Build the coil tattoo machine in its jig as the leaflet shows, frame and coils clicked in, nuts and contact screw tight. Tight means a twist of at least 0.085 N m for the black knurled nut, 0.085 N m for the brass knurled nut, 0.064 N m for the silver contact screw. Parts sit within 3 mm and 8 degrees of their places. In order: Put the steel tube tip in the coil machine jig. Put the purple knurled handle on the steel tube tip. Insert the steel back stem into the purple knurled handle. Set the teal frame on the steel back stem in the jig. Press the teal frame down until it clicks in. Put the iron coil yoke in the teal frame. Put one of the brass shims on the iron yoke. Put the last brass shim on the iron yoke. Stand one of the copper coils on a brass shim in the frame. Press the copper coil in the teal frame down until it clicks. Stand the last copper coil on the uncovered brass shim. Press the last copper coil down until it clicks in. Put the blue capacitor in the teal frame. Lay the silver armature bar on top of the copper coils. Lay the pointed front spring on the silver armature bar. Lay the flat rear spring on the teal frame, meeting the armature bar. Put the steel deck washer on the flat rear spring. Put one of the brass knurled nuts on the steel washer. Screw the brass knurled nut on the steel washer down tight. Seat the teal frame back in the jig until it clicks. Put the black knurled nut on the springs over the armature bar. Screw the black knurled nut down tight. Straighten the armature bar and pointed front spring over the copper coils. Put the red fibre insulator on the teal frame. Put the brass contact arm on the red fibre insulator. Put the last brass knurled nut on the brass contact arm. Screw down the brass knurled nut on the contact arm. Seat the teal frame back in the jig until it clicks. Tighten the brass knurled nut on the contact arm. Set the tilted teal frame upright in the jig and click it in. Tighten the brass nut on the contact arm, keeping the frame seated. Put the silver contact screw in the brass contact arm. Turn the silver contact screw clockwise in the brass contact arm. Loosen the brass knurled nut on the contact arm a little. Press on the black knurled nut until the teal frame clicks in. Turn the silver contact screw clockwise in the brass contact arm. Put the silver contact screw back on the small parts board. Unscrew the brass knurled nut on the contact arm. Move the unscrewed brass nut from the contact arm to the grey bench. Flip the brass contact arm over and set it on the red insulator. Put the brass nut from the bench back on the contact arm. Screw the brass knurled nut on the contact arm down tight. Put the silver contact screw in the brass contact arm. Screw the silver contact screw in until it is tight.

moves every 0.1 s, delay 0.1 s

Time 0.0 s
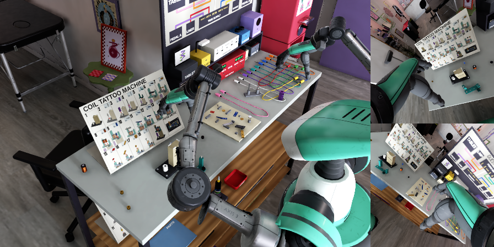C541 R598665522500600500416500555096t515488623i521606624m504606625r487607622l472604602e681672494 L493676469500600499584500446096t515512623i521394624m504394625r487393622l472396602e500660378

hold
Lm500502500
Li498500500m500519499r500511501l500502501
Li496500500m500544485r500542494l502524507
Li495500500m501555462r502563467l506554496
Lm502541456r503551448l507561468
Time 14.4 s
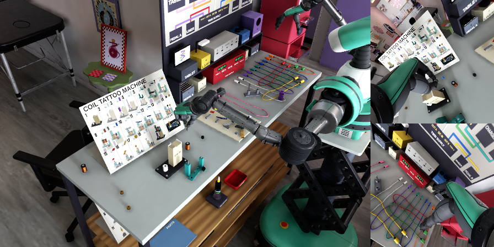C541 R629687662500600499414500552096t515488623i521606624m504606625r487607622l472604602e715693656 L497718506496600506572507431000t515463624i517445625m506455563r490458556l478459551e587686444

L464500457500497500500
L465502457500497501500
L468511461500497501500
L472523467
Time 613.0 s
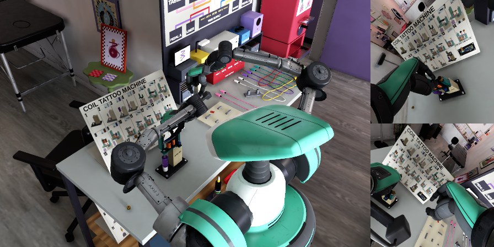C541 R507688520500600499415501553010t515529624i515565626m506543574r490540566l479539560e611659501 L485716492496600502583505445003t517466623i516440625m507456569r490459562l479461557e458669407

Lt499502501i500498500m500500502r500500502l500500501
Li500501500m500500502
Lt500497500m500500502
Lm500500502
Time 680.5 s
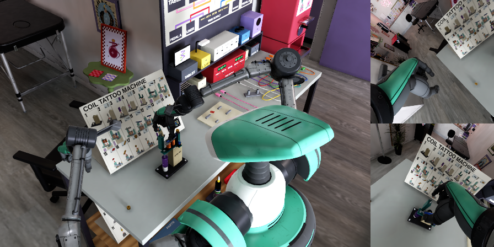C541 R476713485487598484425501566039t515510624i515584626m506543574r490540566l479539560e582645500 L421687423500600499562499421017t515475624i515431626m507456574r490460566l479461559e442676329

R501518501e497510507
R500514500e497511507
R500513500e498511507
R500507500
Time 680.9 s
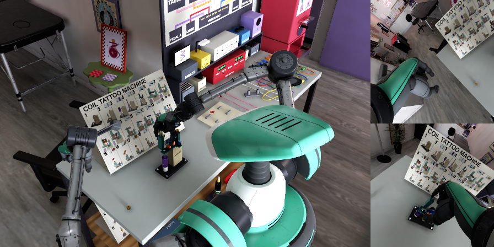C541 R477719486487598483425501567039t515510624i515584626m506543574r490540566l479539560e581648502 L421687423500600498561499421017t515475624i515431626m507456574r490460566l479461559e442676329

hold
hold
Rt500504500i500498500
R500500500t500505500i500496500
hold
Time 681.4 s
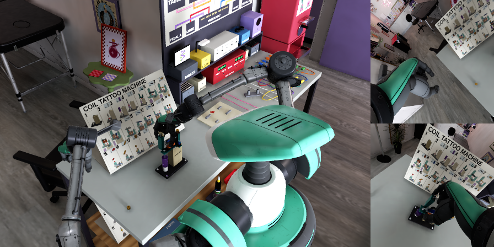C541 R477720486487598483425501567035t515513624i515583626m506543574r490540566l479539560e581650503 L421687423500600499561499421017t515475624i515431626m507456574r490460566l479461559e442676329

Rt500499500i500500499
Rt500504500i500496500m500500499r500500499l500500499
Rt500501500i500498500m500501500r500501500l500499500
Rt500503500i500496500r500500499l501500500
Rt500499500i499500500m500500501r500500501l500500501
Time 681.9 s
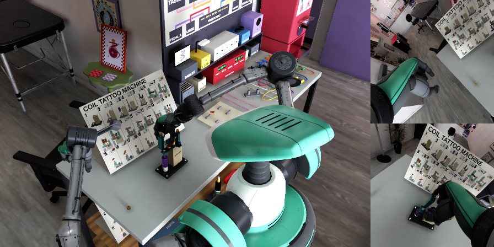C541 R477720486487598483425501567031t515515624i515579626m506543574r490540566l479539559e581650503 L421687423500600499561499421017t515475624i515431626m507456574r490460566l479461559e442676329

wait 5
R501500501
hold
hold
hold
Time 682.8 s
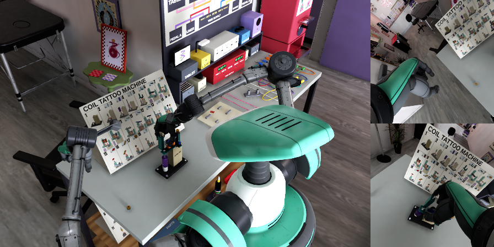C541 R477720486487598483425501567032t515515624i514579626m506544575r490540567l478539560e581650503 L421687423500600499561499421017t515475624i515431626m507456574r490460566l479461559e442676329

Rt500503500i501497500m500500499r500500499l501500499
R499499500t500507499i501492499m500500498r500500498l501500498
Rt500502500i500497500m500500499r500500499l501500500
Ri500501500m500500501
Ri500501500m500500501r500500501l500500501
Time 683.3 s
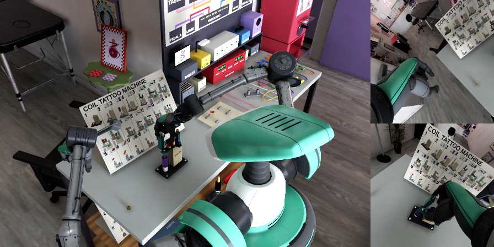C541 R477720486487598483425501567029t515516624i515577625m506543573r490540565l479539559e581650503 L421687423500600499561499421017t515475624i515431626m507456574r490460566l479461559e442676329

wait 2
R500500500t500503500i500497500
Rt501509499i501492499m500500498r500500498l500500499
Rt501515498i501486498m500500497r500500497l500500497
Rt502518497i502484497m500500497r500500497l501500497
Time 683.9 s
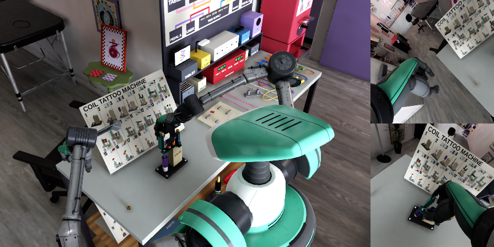C541 R477720486487598483425501567028t515517624i515576625m506543573r490540565l479539559e581650503 L421687423500600499561499421017t515475624i515431626m507456574r490460566l479461559e442676329

Rt501500500i500500501m500500502r500500502l500500501
Rt500495500i500501500r500500502l500500502
R501499499t499493501r500500502
hold
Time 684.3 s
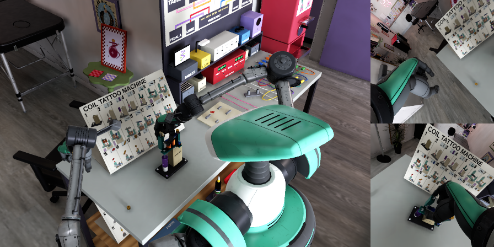C541 R476720486486598483425501567026t515519624i515576626m506543574r490540565l479539559e581650503 L421687423500600498561499421017t515475624i515431626m507456574r490460566l479461559e442676329

Rt500499500
Rt500504500i500497500
R499500501t501510499i501491499m500500498r500500499l500500499
Rt501516497i502486497m500500497r500500497l501500497
Rt500498500i500499500m500500501r500500501l500500501
